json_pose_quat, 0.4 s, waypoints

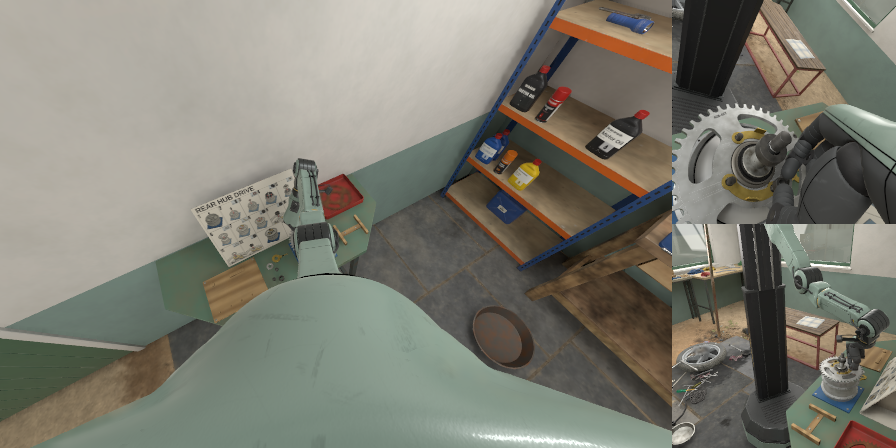R 609 106 150, 8 -4 -100, -87 49 -9, 0, tips 22 42 129, 24 69 130, 8 53 76, -13 51 68. Base. Head -3 58. Camera 99 -4 992, 53 -3 -85, -5 -100 0
{"arm": {"position": [0.609, 0.106, 0.150], "rotation": [0.023, -0.504, 0.862, -0.037], "gripper": 0.000, "thumb": [0.022, 0.042, 0.129], "index": [0.024, 0.069, 0.130], "middle": [0.008, 0.053, 0.076], "ring": [-0.013, 0.051, 0.068]}, "base": [0.000, 0.000, 0.000], "head": [-0.055, 1.013]}

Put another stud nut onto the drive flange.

{"arm": {"position": [0.608, 0.107, 0.145], "rotation": [0.025, -0.504, 0.862, -0.037], "thumb": [0.023, 0.049, 0.125], "index": [0.026, 0.063, 0.127]}}
